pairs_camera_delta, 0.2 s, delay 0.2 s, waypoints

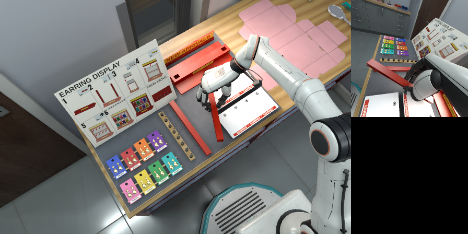R 160 -49 1084, 6 60 80, -99 10 0, 18, tips 21 48 177, 33 86 178, 9 87 178, -14 60 80, -31 59 72. Base. Camera 1096, 0 -36 -93

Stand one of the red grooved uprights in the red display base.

position x=+5 y=-29 z=-8 rotation rx=-11.8 ry=+9.0 rz=+17.4 grip=-14 thumb thumb_x=+5 thumb_y=+39 thumb_z=-17 index index_x=-3 index_y=-19 index_z=-7 middle middle_x=-1 middle_y=-17 middle_z=-8 ring ring_x=+0 ring_y=+0 ring_z=+0 little little_x=+1 little_y=+0 little_z=+1
